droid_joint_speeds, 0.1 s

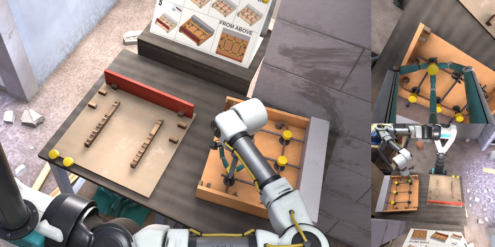R joints 127 75 -121 126 97 -86 44, 477 -371 106, 0 0 -100, 100 8 0, 26, tips 0 -21 199, 16 9 199, -16 9 199. Torso joints 282. Base. Camera -187 -400 1243, 55 16 -82, 37 -93 6

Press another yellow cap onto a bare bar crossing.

[0.00, 0.00, 0.00, 0.00, 0.00, 0.00, 0.00, 0.94, 0.000, 0.000, 0.000, 0.000, 0.000, 0.000, 0.000, 0.000, 0.000, 0.000, 0.000, 0.000, 0.00]
